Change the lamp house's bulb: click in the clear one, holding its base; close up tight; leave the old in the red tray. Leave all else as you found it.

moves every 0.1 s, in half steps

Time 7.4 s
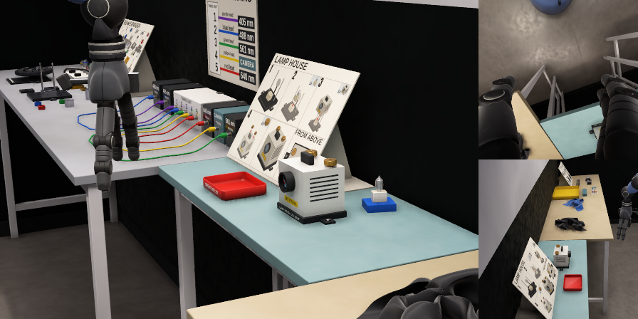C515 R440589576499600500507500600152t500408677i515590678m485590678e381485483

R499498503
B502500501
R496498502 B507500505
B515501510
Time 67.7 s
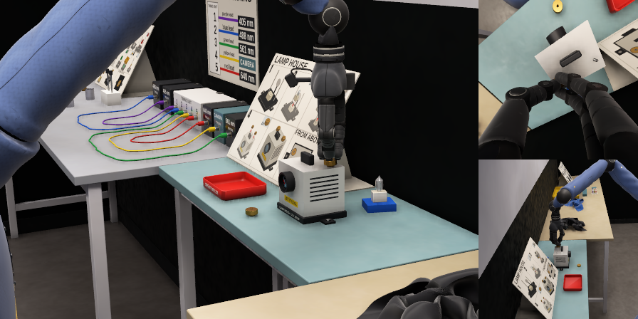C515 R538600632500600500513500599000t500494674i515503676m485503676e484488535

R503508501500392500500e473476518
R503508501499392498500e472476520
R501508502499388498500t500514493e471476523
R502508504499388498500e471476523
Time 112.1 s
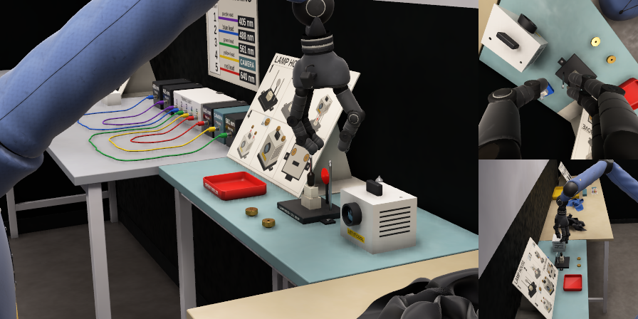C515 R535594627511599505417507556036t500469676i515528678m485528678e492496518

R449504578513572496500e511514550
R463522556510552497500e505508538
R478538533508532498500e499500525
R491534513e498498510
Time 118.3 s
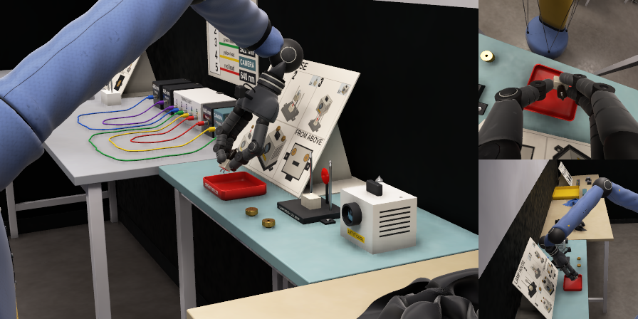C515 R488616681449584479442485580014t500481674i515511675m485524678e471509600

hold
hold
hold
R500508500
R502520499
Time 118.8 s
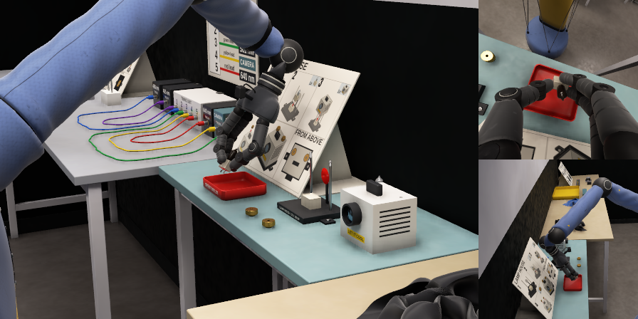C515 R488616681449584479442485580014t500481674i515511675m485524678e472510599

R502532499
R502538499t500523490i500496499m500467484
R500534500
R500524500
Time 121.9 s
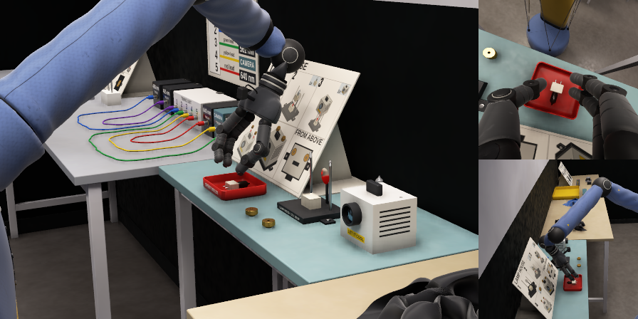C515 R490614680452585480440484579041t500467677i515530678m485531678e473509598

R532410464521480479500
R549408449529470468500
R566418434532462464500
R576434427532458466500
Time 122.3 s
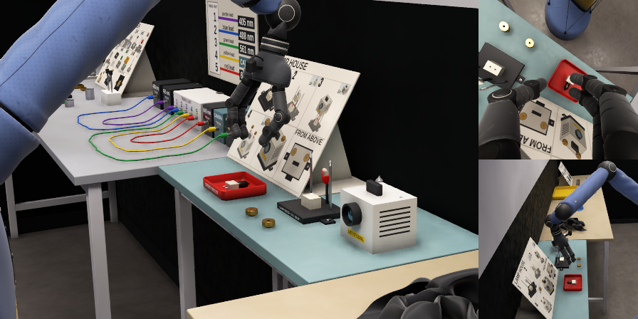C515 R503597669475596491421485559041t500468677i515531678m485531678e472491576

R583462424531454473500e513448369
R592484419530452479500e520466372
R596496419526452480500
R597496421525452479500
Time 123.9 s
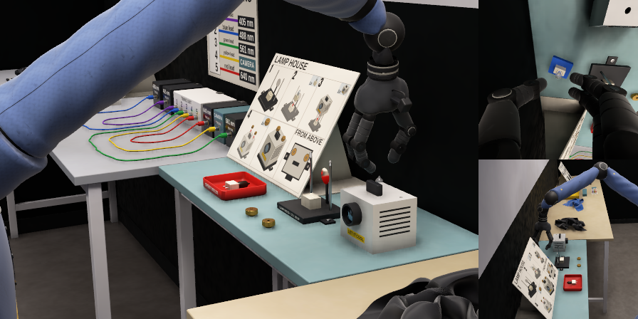C515 R564607641502598521407509465041t500468677i515531678m485531678e496502531

hold
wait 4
R495496504
hold
R497498504
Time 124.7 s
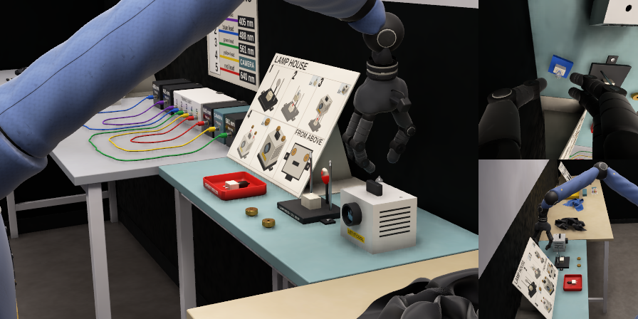C515 R564607641502598521407509465041t500468677i515531678m485531678e496503532

hold
hold
R501506502
R503518501
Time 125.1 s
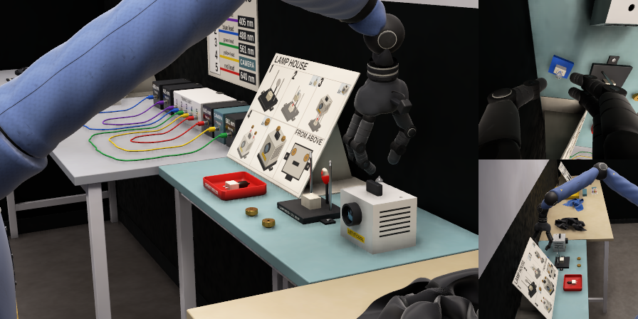C515 R565608641502598521407509465041t500468677i515531678m485531678e496503532

R505536502
R504546500
R501548502
R498544501
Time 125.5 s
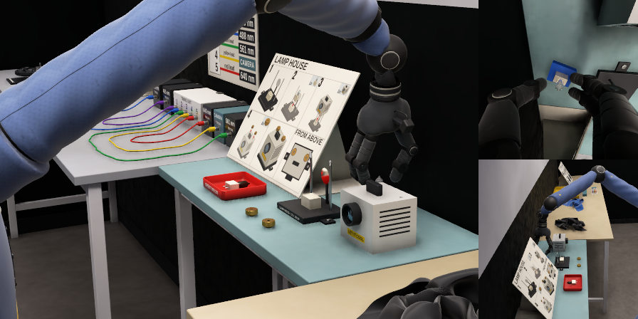C515 R566619641501598521407509465041t500468677i515531678m485531678e500508532

R498532501
R496524502
R496518502
R498514501
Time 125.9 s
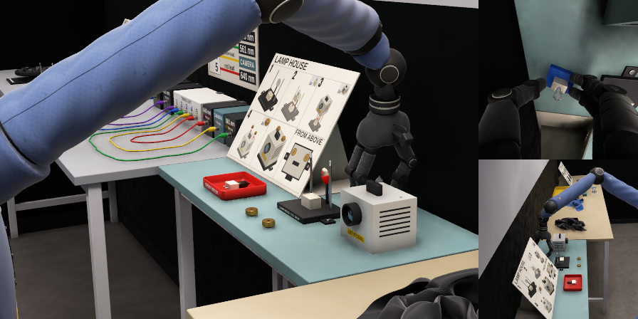C515 R565624641502598521407509465041t500468677i515531678m485531678e502512532

hold
hold
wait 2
Rt500508500m500489500
Rm500490502
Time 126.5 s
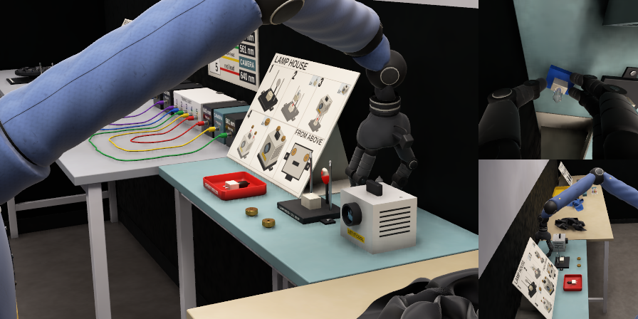C515 R566625641501598521407509465040t500468677i515530678m485531678e502512532

Rt500507500m500489501
Rm500488500
Rm500486499
Rt500503500m500486498
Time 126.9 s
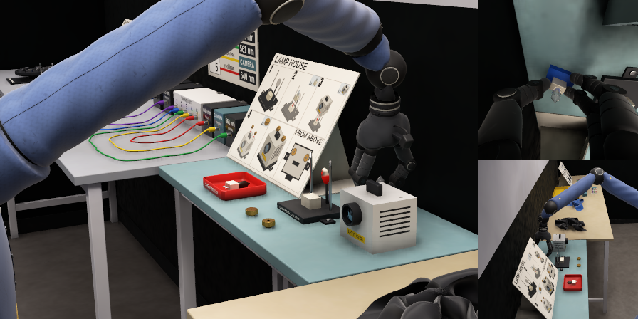C515 R565624641501598521407509465028t500474677i515530678m485520681e502512532

Rt500504499m500485496
R498500501t500507498
Rt500510497m500487496
Rt500512496
Rt500514495
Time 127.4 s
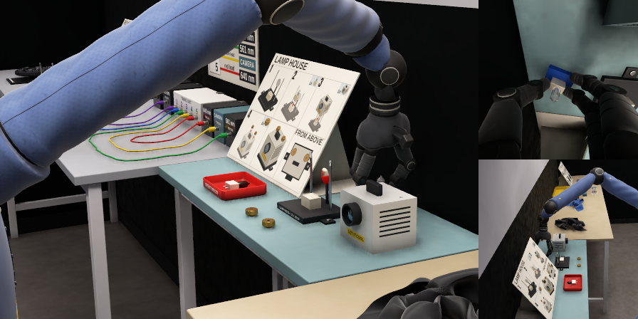C515 R565624641501598521407509465028t500474677i515531678m485519681e502512532

hold
R498498501
R498492501
R498486501
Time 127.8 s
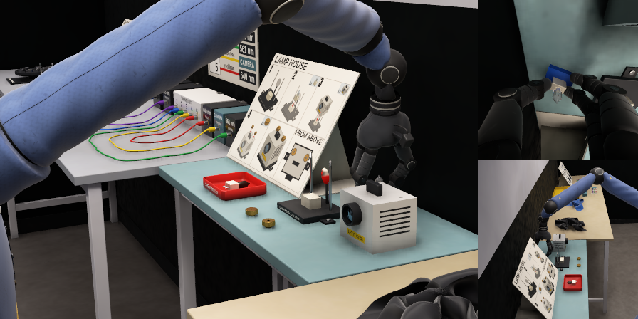C515 R566624641501598521407509465026t500477676i515531678m485521682e502512532

R496478502
R496470502
R498454501e487480506
R498438501e481472507
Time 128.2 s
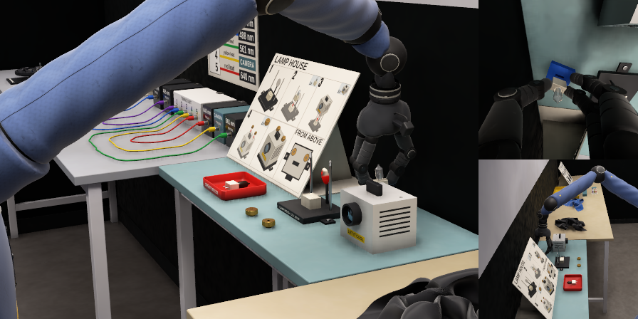C515 R566616641502598521407509465026t500477676i515531678m485521682e500509532

R492416502500504500500e477464507
R482406500498512501500
R454416498499536503500
R426438499500560504500
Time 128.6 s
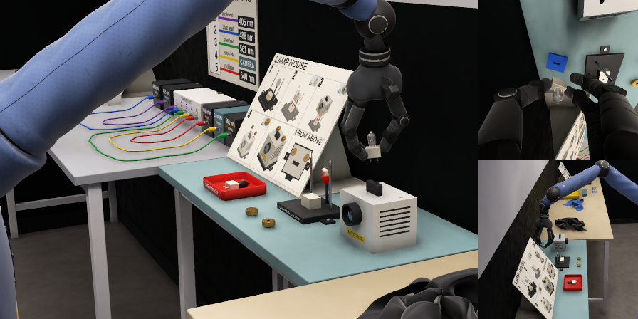C515 R559599641505598521402508483026t500477676i515531678m485521682e495500530

R413466496500572504500
R409486496500576504500
R409500496503578505500
R410500498504576505500
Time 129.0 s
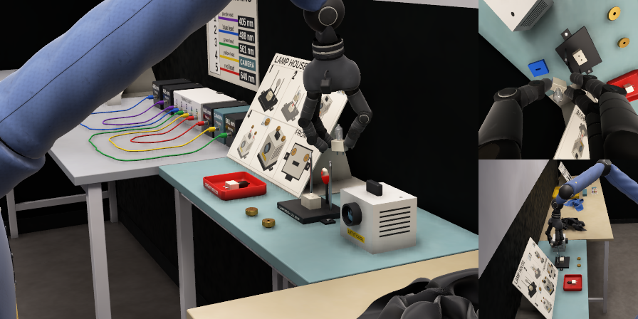C515 R541596639513598517408505538026t500477676i515531678m485521682e494499521

R414504498504572505500
R426516499504562505500
R445534498504544503500
R470554499501522502500e518526505
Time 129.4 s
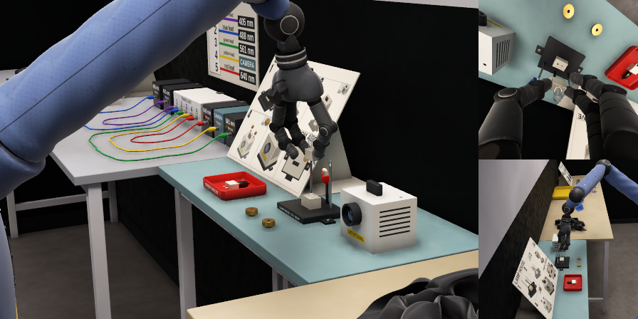C515 R527602638518597514430503572026t500477676i515531678m485521682e496501519

R489562501e521530505
R498554501e521530505
R498540501500500500500e517524503
R496526502
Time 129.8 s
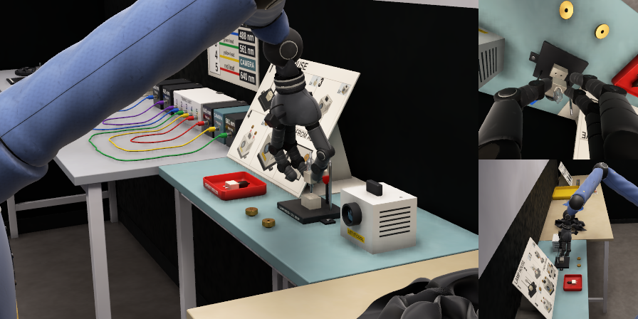C515 R527613638518597514431502572026t500477676i515531678m485521682e499506521

R496516502
hold
hold
hold
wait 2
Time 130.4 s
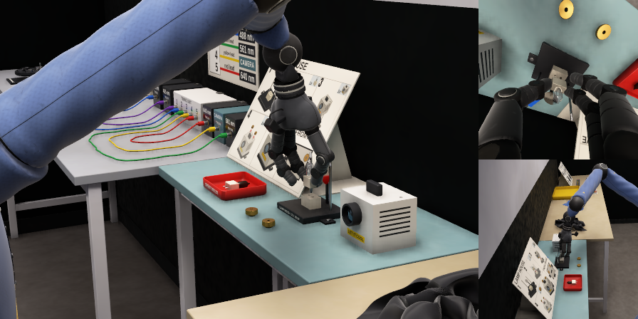C515 R527614638518597514431502572026t500477676i515531678m485521682e500507521

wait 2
R497504499504502500500
R496508497508502498500
R498512496
R498510501
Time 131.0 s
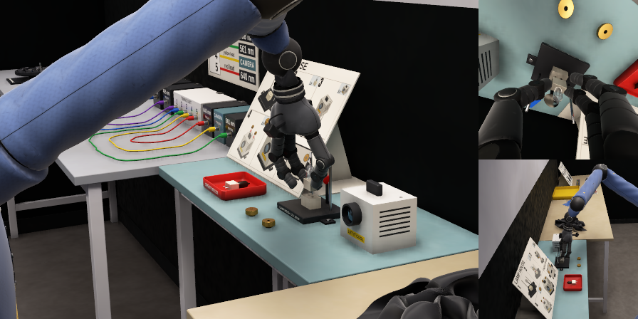C515 R527616638518597517432500573026t500477676i515531678m485521682e501509517

R497510504
R496508502
R497504499
hold
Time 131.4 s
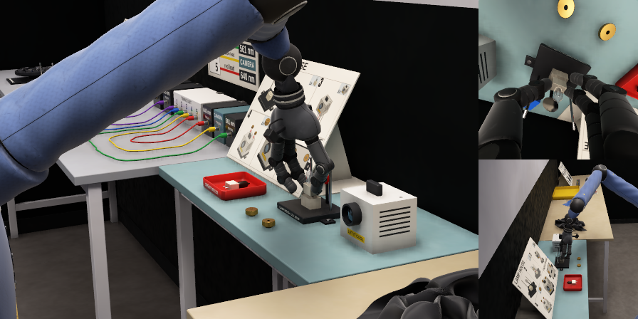C515 R527618638518597517432500573026t500477676i515531678m485521682e502511518

R498498501
hold
Rt500510501m500491496
Rt500516499m500484494
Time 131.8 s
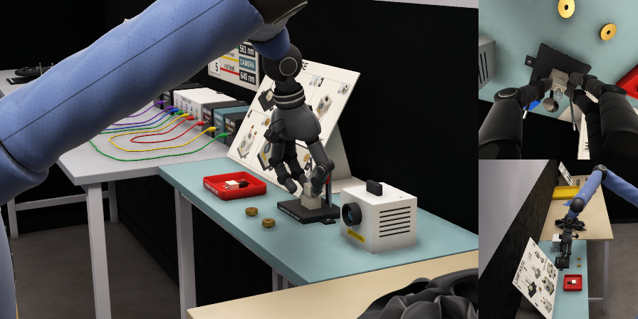C515 R527618638518597517432500573026t500477676i515531678m485521682e502511518

Rm500483493
hold
Rm500481493
Rm500480493
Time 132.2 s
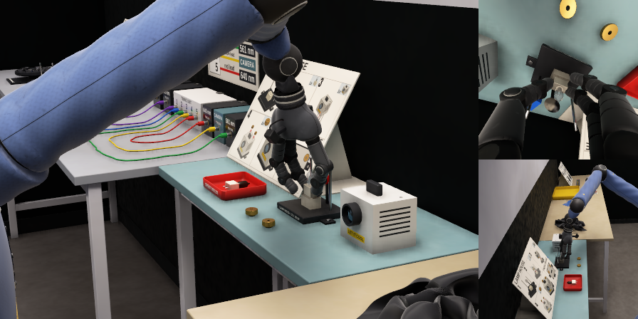C515 R527618637519597517432501573025t500480679i515531678m485524682e502510518

hold
hold
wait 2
R495502504
R495506504
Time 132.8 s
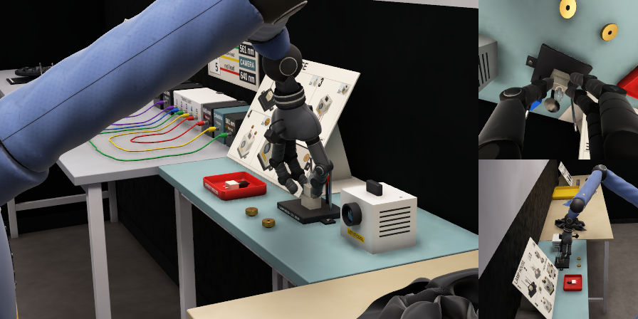C515 R527619638519597516432501573025t500480679i515531678m485524682e502511518

R495512504
R495516504
R495520504
R496518502
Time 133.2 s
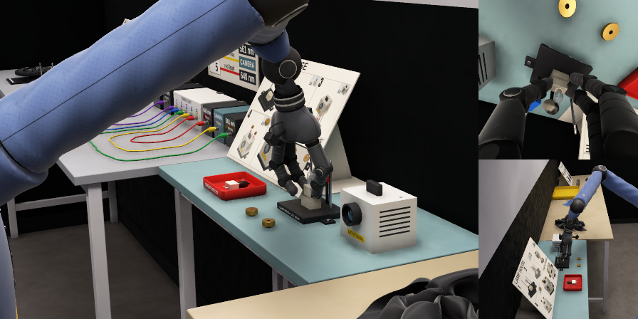C515 R527620638519597517432501573025t500479679i515531678m485522681e503512518

R495518503
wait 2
R495512503
R495508503
R495502503e500502500
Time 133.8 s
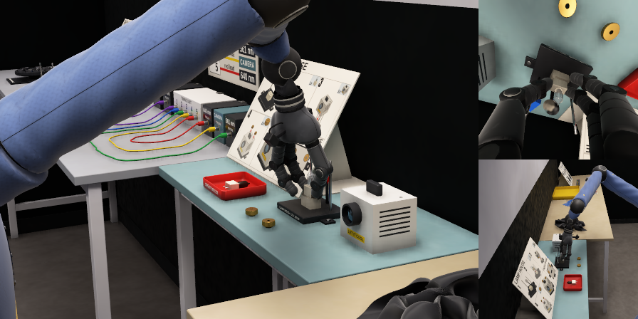C515 R527620638519597517432500573025t500479679i515531678m485523681e503512518

R495496503e498498501
R495494503
R495490503
hold
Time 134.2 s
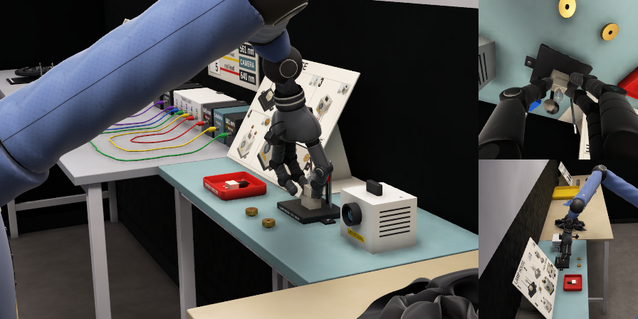C515 R527619638518597517432500573025t500478680i515531678m485523682e502511518

hold
Rt500494499m500508500
Rt500486498m500513500
Rt500489496m500514500
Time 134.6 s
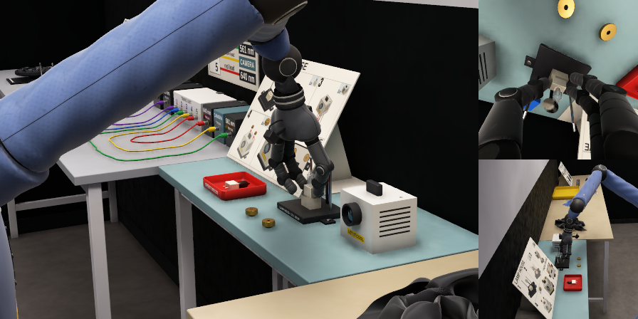C515 R527619638518597517432500573038t500470678i515531678m485530682e502511518

R498496501t500486497m500508500
Rt500493499m500500498
Rt500498500m500497497
Rt500503500
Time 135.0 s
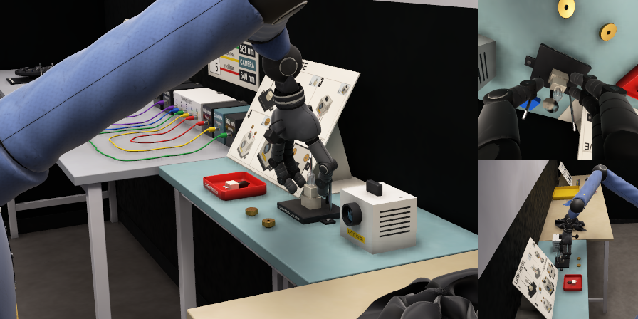C515 R527619638518597517432500573047t500462676i515531678m485533680e502511518

Rt500504500
Rm500500499
hold
hold
R498486501t500501500i500499500m500498500
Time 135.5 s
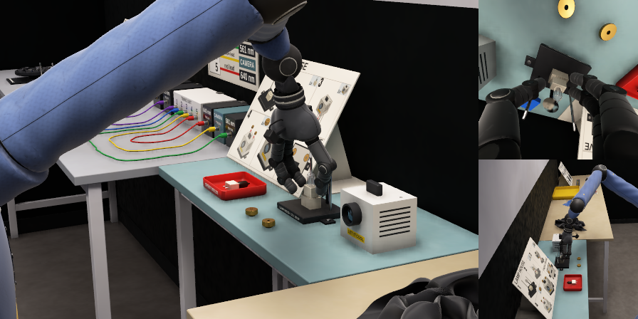C515 R527618638518597517432500573043t500466676i515531678m485532678e502511518

R496472502t500505499i500496499m500495499
R496452502t500502500i500499500m500498500
R496438502i500501500m500501500e481472494
R498418501e475462494
